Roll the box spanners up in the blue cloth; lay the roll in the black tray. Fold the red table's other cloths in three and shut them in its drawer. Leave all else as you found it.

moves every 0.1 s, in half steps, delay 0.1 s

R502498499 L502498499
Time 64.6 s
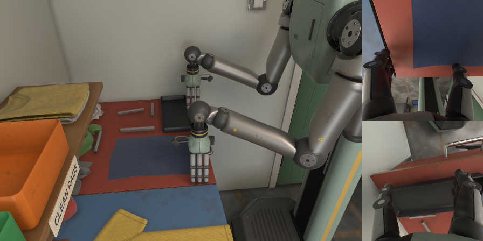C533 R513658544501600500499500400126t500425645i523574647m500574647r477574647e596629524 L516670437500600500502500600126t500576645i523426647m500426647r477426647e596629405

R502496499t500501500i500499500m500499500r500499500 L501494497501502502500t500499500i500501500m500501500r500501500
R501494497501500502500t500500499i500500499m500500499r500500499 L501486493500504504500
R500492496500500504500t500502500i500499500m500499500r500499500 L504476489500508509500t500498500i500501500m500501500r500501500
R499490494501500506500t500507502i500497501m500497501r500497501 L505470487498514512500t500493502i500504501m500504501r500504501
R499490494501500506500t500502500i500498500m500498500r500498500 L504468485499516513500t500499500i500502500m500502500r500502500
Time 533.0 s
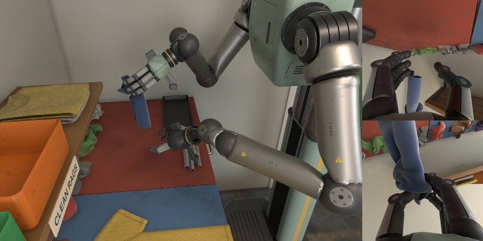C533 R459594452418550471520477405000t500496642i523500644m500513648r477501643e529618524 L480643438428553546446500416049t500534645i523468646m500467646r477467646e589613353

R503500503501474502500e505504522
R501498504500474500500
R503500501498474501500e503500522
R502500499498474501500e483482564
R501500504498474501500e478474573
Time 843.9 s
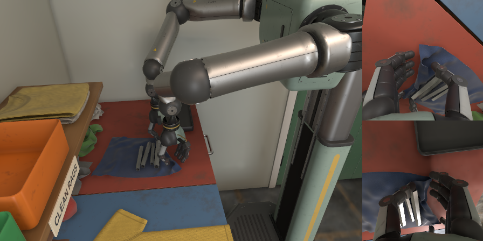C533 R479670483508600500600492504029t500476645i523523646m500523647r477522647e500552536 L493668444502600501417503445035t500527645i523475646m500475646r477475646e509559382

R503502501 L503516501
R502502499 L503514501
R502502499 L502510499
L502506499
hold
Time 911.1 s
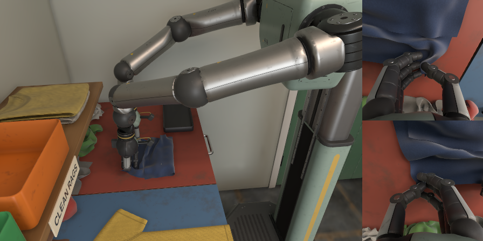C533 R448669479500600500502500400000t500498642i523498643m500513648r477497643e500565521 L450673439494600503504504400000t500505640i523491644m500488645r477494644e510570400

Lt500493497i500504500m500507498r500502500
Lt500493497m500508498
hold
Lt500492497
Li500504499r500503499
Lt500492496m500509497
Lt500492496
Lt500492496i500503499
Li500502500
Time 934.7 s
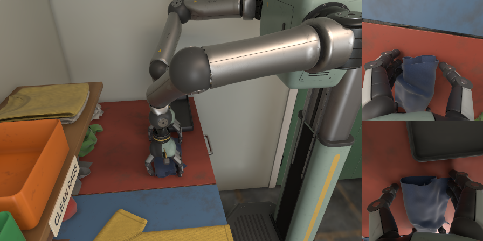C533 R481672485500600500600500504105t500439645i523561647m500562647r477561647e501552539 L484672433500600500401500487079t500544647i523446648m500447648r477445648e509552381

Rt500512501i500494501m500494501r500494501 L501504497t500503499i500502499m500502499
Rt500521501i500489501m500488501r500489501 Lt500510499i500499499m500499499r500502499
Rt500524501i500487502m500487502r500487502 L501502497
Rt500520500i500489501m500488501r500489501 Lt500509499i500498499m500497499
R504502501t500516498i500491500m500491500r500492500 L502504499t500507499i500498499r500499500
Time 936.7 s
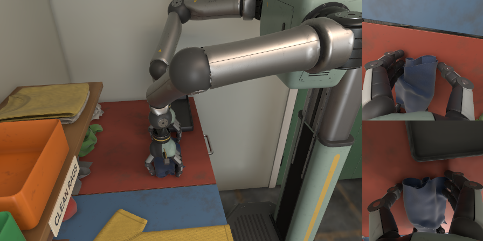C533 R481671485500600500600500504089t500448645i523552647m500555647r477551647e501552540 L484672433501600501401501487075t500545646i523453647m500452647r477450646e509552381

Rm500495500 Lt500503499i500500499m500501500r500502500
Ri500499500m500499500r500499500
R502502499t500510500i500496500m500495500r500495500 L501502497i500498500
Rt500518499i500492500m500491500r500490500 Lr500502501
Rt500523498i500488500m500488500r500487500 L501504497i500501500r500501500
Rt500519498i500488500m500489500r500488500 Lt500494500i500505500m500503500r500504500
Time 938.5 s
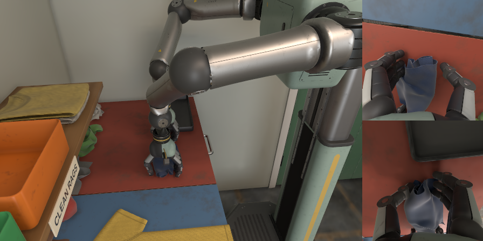C533 R481672485500600500600500505040t500473644i523529646m500530646r477528646e501552540 L484672433500600501401500487076t500548645i523455646m500454646r477455646e509552381

Rt500485500i500512500m500511500r500512500 Lt500491500i500505500m500504500r500505500
Rt500484500i500513500m500512500r500514500 Lt500499500i500501500m500502500r500501500
Ri500512500m500511500r500513500 L502502499r500501501
Ri500509500m500509500r500510500
Ri500507500m500507500r500507500 L502504499
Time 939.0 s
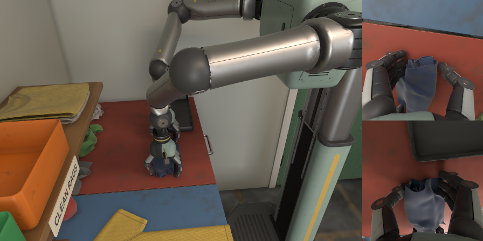C533 R481671485500600500600500504067t500457645i523542647m500542646r477542647e501552540 L484672433500600500401500487070t500544645i523457646m500456646r477455646e509552381

Rr500505500 Lr500502501
Rt500501500i500501500m500501500r500501500 Lt500498500i500502500m500503500r500504500
Rt500509499i500495500m500494500r500495500 Lt500495500i500503500r500503500
R504502499t500517498i500490500m500489500r500490500 Lt500499500i500502500m500501500r500502500
Rt500523496i500486499m500486499r500486499 L502502499t500498500m500501500
Rt500521496i500485499m500486499r500486499 Lt500492499i500505500m500505500r500506500
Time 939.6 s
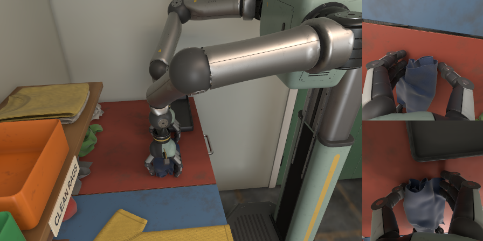C533 R481671485500600500600500504063t500462644i523543647m500543646r477543646e501552540 L484672433500600501401501487066t500542645i523459646m500458646r477456646e509552381

R500502500i500488499m500488499r500488499 Lt500484498i500509500m500509500r500510500
Rt500506500i500492500m500492500r500492500 Lt500477496i500513499m500513499r500514500
Rt500501501i500494500m500494500r500494500 Lt500483497m500511499r500513500
Rt500497502i500497500m500498500r500497500 Li500509499m500509499r500513499
Rt500492503i500502501m500503501r500502501 L501504497t500497500i500506500m500506500r500511500
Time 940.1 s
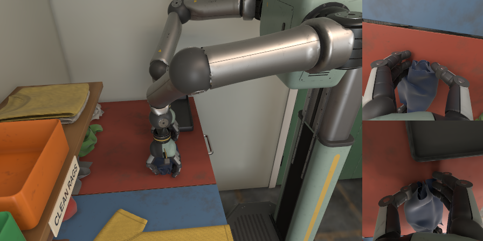C533 R481672485500600500600500505028t500481642i523528646m500527645r477528646e501552540 L485672433500600500401500487037t500524642i523470646m500469646r477464646e509552381

Rt500486503i500507501m500508501r500506501 Lt500500501
Rt500485502i500508501m500509501r500507501 Lt500502502
Ri500509501m500508501r500507501 Lt500502502
Ri500508501m500507501r500506501 L500504500t500502501
Rr500506500 Lt500502501
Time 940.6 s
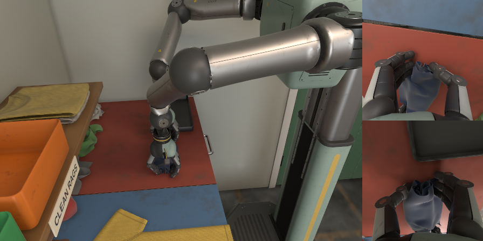C533 R481671485500600500600500504050t500466645i523533646m500534646r477533647e501552540 L485672433500600501401500487031t500523644i523475646m500475646r477471646e509552381

Ri500505500 Li500500501m500500501r500503501
Rt500501500i500501500m500501500r500499500 Lt500502501i500499501r500502501
Rt500508499i500495500m500496500r500494500 Lt500505501i500496501m500497501r500499501
Rt500516497i500490499m500492499r500489499 Lt500508500i500494500m500494500r500497500
Rt500522494i500487498m500488498r500487498 L502502499t500509500i500493500m500493500r500496500
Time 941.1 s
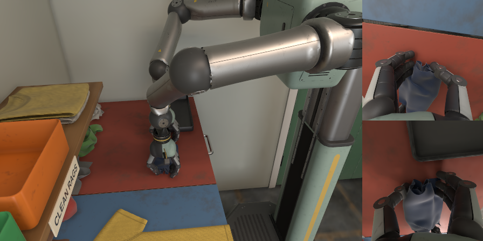C533 R481671485500600500600500504052t500465645i523536647m500535646r477536647e501552540 L484672433500600501401500487033t500526645i523475647m500475647r477472646e509552381

Rt500516496i500489498r500489498 Li500493500m500493500r500496501
Rt500507499m500493500 Lm500494500r500496501
Rt500500502i500496501r500495501 Li500496500m500495500r500496501
Rt500497503i500498501r500497501 L504504499i500499500m500498500
Rt500497502m500499501 Lm500501500r500496501
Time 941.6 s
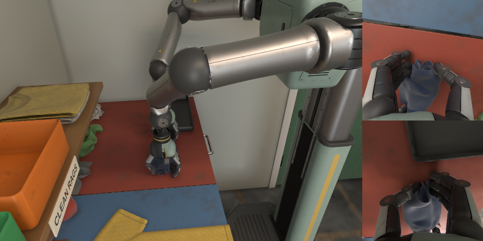C533 R481672485500600500600500505022t500483641i523523645m500523645r477524645e501552540 L484672433500600500401500487050t500534645i523467646m500467646r477469646e509552381

R500502500t500497502 Li500501500
Rt500497501i500500501 Lt500497500i500503500m500503500r500501501
Rt500494502i500503501m500503501r500502501 Lt500496500i500502500m500502500
Rt500490501i500507501m500506501r500505501 Lt500488497i500506499m500506499r500506499
Rt500490501i500508501m500507501r500506501 Lt500480494i500510498m500510498r500510498
R502502499i500508500m500507500r500506500 Lt500481495i500510498m500510498r500511498
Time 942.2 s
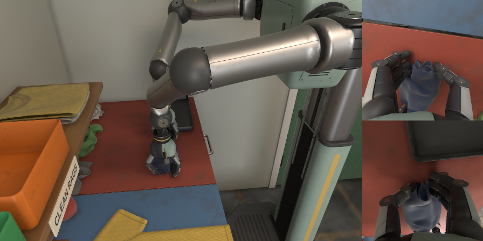C533 R481672485500600500600500505030t500476645i523523646m500524646r477525646e501552540 L484672433500600500401500487044t500531644i523469646m500469646r477470646e509552381

Rt500495500i500507500m500506500r500506500 L502504499t500490498i500507499m500506499r500508499
Ri500506500m500505501 Lt500498501i500503500m500503500r500505500
R504500501m500504501 Lt500503502i500502501m500501501r500503501
Lt500504502i500500501
R502502499i500500501 Lt500505502m500500501
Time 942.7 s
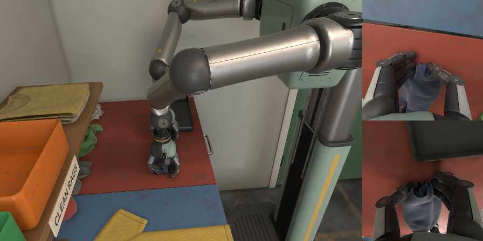C533 R481671485500600500600500504044t500469645i523532646m500530646r477531646e501552540 L485673433500600500401500487021t500517642i523478645m500478645r477478645e509552381

Rt500503500i500497500m500498500r500497500 L500504500t500504502i500499501m500499501r500501501
Ri500495500m500497500r500496500 Lt500506502i500497501m500497501r500498501
L502504499t500508502i500496501m500496501r500495502
Rt500507499m500496500r500497500 Lt500508502i500495501m500495501
Rt500515496i500492499m500492499r500493499 Li500495501m500495501r500494502
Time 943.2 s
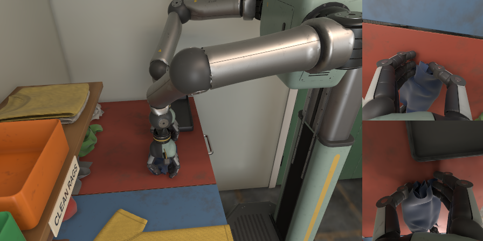C533 R481671485500600500600500504041t500471645i523530646m500529646r477529646e501552540 L484672433500600500401500487028t500523644i523477646m500477646r477478645e509552381

Rt500519494i500490498m500490498r500490498 Lt500505501i500495501m500495501
Rt500513496r500492498 Lt500504501r500493502
Rt500505500i500495500m500495500r500495500 L504504501t500504500i500496501m500496501
Rt500499501i500499500m500499500 Lt500498499i500500501m500499500r500498501
R502500499t500494503i500502501m500502501r500500501 Lt500492498i500504499m500504499r500502500
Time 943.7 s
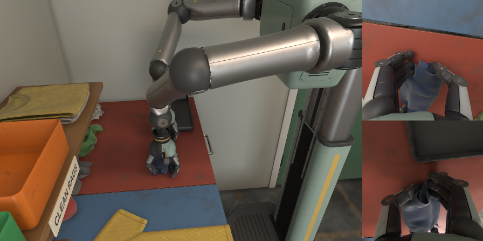C533 R481672485500600500600500505014t500487641i523520645m500519645r477522645e501552540 L484672433500600500401500487038t500529645i523473647m500473647r477475646e509552381

Rt500490503i500504501m500505501r500502501 L506504498t500485496i500508498m500508498r500506499
Rt500489503r500503501 Lt500480494i500510497m500511498r500509498
Ri500504501m500505501 Lt500486495i500508498
Rm500504501r500503501 L502502499t500494499i500504500m500504500r500505500
Rt500496501i500504501m500504502r500503501 L502502499t500501502
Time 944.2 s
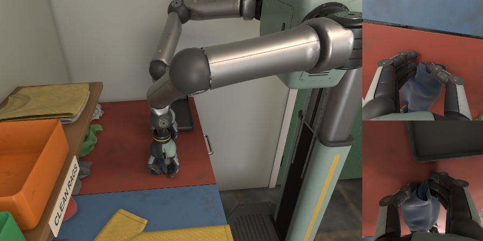C533 R481672485500600499600500505027t500477644i523522646m500522645r477522646e501552540 L484673433500600500401500487013t500512640i523482644m500482645r477481645e509552381

Rr500503501 Lt500504503i500500501m500499501
Rt500497501i500503501m500503502r500503501 L500504500t500504503r500501501
Rt500499500i500502501 Lt500504502i500499501
Rm500504501 L502504499t500504502r500500501
Rm500504501 Lm500499501
R504502499t500503500i500497500m500499500r500497500 L502502499t500503501
Rt500508498i500496499m500496499r500496499 Lt500505501i500498501m500498501r500498501
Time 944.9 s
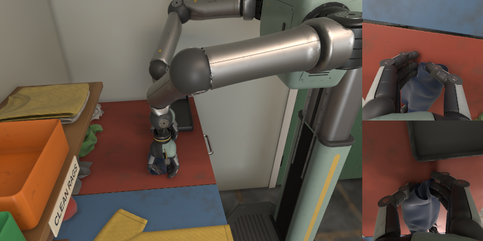C533 R481671485500600500600500504032t500474645i523525647m500524647r477525647e501552540 L484672433500600500401500487015t500515643i523483646m500482646r477483645e509552381

Rt500515495i500492498m500492498r500492498 Lt500507501i500497500m500497500r500496501
Rt500521492i500489497m500489497r500489497 Lt500507501i500496500m500496500
R500500500t500514495r500491498 L502504499t500506501r500495501
Rt500506499i500496500m500495500r500494499 Lt500506502i500498501
R502500499t500498502m500499501r500497500 Lm500499501r500495502
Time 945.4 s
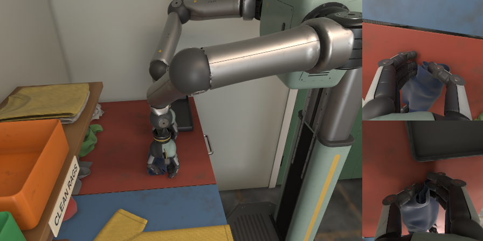C533 R481672485500600500600500505005t500491639i523515644m500514644r477516645e501552540 L484672433500600500401500487023t500521644i523479646m500480646r477481645e509552381

R502500499t500495504r500499501 Lt500505502r500495502
R502502499t500495503i500501501m500501501 L504504499t500505501
Rt500495503r500500501 L504504499i500499500r500496502
Rt500496502m500502501 Lr500496502
Rr500501501
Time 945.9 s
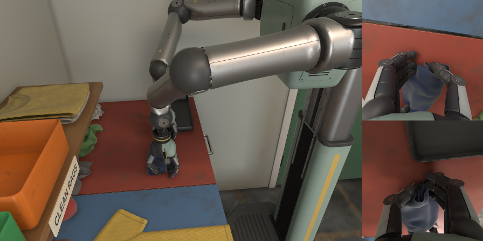C533 R481672485500600500600500505008t500487643i523514645m500513645r477515645e501552540 L484672433499600500401499487029t500525645i523478647m500479647r477479646e509552381

R502502499t500497501i500502501m500502501 Lt500497500i500503500m500502500r500501501
Rt500496501i500503501m500504501r500502501 Lt500492498i500504499m500504499r500503499
R502502499t500494501i500504501m500505501r500503501 L502502499t500484495i500508498m500508498r500507498
Rt500494501m500506501r500504501 Lt500479491i500511496m500512496r500511496
Rt500494501i500504501r500504501 L502502499t500484494i500509498r500509498
Rt500495501m500505501r500504501 L502502499t500494498i500504499m500505499r500506499
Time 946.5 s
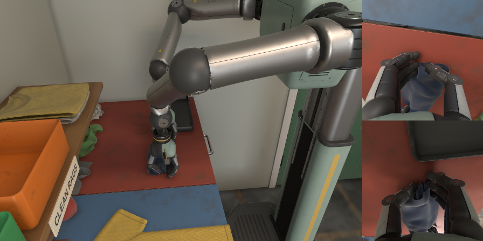C533 R481672485500600499600500505017t500482644i523517646m500516646r477517646e501552540 L484673433500600500401500487005t500510640i523487644m500488644r477486644e509552381

R504502501i500503501 L502502499t500502502i500500501m500500501r500502501
Rt500497501i500503501m500504501r500503501 L502504499t500504503
Rr500503501 Lt500505503i500498501m500499501r500500501
R503502501i500502501r500502501 Lt500505503i500498501m500499501r500499501
Rt500503499i500499500m500499500r500499500 Lt500505503r500498502
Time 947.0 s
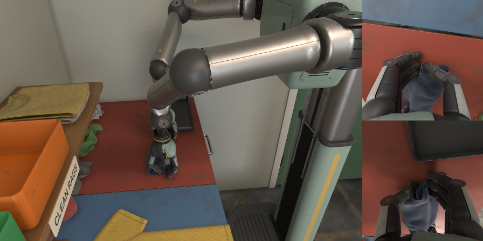C533 R481671485500600499600500504024t500479645i523519646m500520646r477519647e501552540 L484673433500600500401500487005t500511642i523488645m500489645r477489644e509552381

Rt500507498i500496499m500497499r500496499 Li500498501m500498501
Rt500509497i500495499m500496499r500495499 L502504499t500504502
Rm500496499 L502504499i500499501
Rt500510497i500494499m500494499r500494499 L502502499m500499501
Rt500513495i500492498m500492498r500492498 Lt500504501i500498501m500498501r500497501
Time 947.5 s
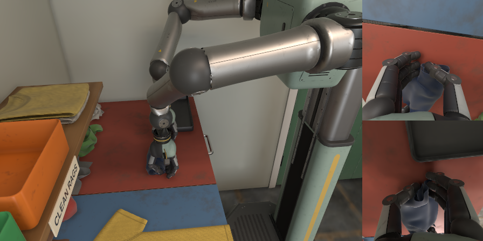C533 R481672485500600500600500504012t500486642i523515646m500516645r477515646e501552540 L484672433500600500401500487008t500513644i523487646m500487646r477488645e509552381

Rt500511496 L502504499t500504501i500497501m500497501r500496501
Rt500505499i500496499m500496500r500495499
R501502497t500499502i500500501m500498501r500498500 Lt500504502i500497501m500497501r500496502
Rt500497502i500502501m500499500 Lt500503501i500497501m500496501r500496502
Rt500496503m500500501r500500501 L504502501t500504501i500497501r500496502
R502502499t500496502i500502501 L504504499i500497501r500495502
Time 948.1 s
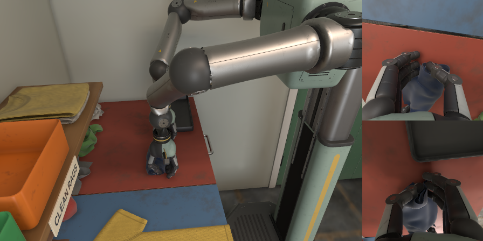C533 R481672485500600500600500505001t500493641i523509645m500511645r477510645e501552540 L484672433499600500401499487013t500516645i523485646m500485646r477486646e509552381

Lt500500501i500499500m500499500r500498501
Rt500497501i500502501m500501501r500502501 L504504499t500492498i500504499m500504499r500502500
Rt500496501i500503501m500502501r500503501 Lt500484494i500508497m500508497r500507498
Rt500496501 Lt500479490i500511496m500511496r500510497
R502500499t500499501i500500501m500499501r500500501 Li500510497m500510497r500509497
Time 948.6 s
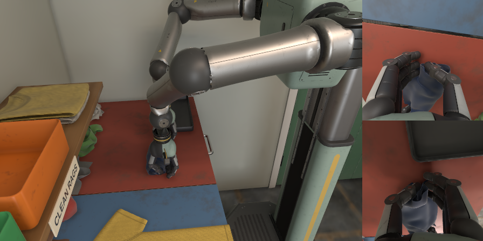C533 R481672485500600500600500505006t500488644i523511645m500511645r477511646e501552540 L484673433500600500401500487004t500510642i523489645m500489645r477489645e509552381

Rt500504499i500499500m500499500r500498500 Lt500488494m500508498r500507498
R502502499t500512495i500494498m500495498r500494498 Li500504499
Rt500519491i500491496m500492496r500491496 L502502499r500505499
Rt500514493i500492497m500493497r500492497 L502504499t500491496i500501500r500504499
Rt500510495i500496499m500493498r500495498 Lt500492497m500509498r500503499
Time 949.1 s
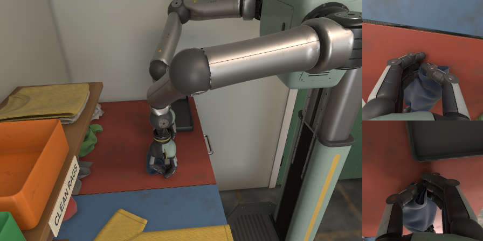C533 R481672485500600500600500505000t500493642i523505643m500511645r477507644e501552540 L484673433500600500401500487000t500505640i523497643m500488645r477494644e509552381

Rt500508497i500500501m500493499r500498500 Lt500493497i500499501m500508498
R502502499t500506497i500502501m500494499r500499500 Lt500495498r500501500
Rt500505498i500502501 L502502499t500496498i500498501m500507498
Rt500503499i500502501m500495499r500500501 Lt500498499i500498501m500506499r500500501
Rt500508496i500499500m500492498r500497499 L502504499t500492497i500501500m500509498r500503499
Rt500514493i500496498m500490497r500494497 Lt500489495i500503499m500511497r500505498
R502502499i500495498m500489497 Lt500488494i500504499
L502504499t500488494i500504499m500512496r500506498
Rr500495498 Lt500488494
